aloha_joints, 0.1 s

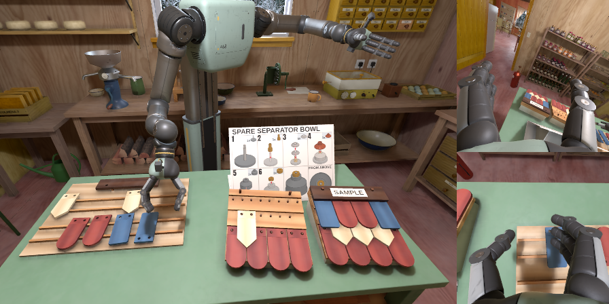R joints -21 10 36 117 -20 -64 122, 406 -564 139, 47 -44 -77, -60 -79 9, 62, tips 0 -40 145, 23 39 147, 0 39 147, -23 39 147. L joints 51 85 -54 123 -2 -4 -166, 626 265 542, 84 -54 -7, -50 -81 30, 126, tips 0 76 145, 23 -74 147, 0 -74 147, -23 -74 147. Torso joints 897. Base. Camera 902 -771 654, -60 59 -54, 70 72 0
[0.886, 1.491, -0.949, 2.151, -0.040, -0.077, -2.905, 1.00, 0.000, 0.076, 0.145, 0.023, -0.074, 0.147, 0.000, -0.074, 0.147, -0.023, -0.074, 0.147, -0.361, 0.180, 0.632, 2.038, -0.355, -1.119, 2.126, 0.49, 0.000, -0.040, 0.145, 0.023, 0.039, 0.147, 0.000, 0.039, 0.147, -0.023, 0.039, 0.147, 0.897, 0.000, 0.000, 0.000]

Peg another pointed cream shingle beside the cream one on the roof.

[0.887, 1.491, -0.949, 2.152, -0.041, -0.078, -2.905, 1.00, 0.000, 0.076, 0.145, 0.023, -0.074, 0.147, 0.000, -0.074, 0.147, -0.023, -0.074, 0.147, -0.387, 0.128, 0.838, 2.026, -0.592, -1.006, 2.169, 0.49, 0.000, -0.041, 0.145, 0.023, 0.038, 0.147, 0.000, 0.039, 0.147, -0.023, 0.040, 0.147, 0.897, 0.000, 0.000, 0.000]
